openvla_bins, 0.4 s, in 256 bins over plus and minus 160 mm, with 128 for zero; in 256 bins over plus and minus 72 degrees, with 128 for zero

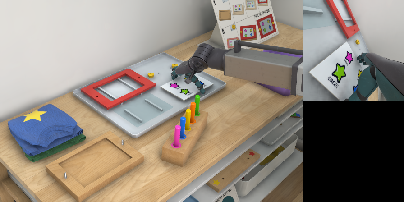R 146 -63 1565, 27 62 74, -70 -39 59, 93, tips 15 -27 114, 22 120 108, 4 121 112, -13 122 109, -30 116 87. Base. Camera 842, 3 -83 -56

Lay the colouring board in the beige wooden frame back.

128 132 131 128 128 128 255 128 128 128 128 128 128 128 128 128 128 128 128 128 128 128 128 128 128
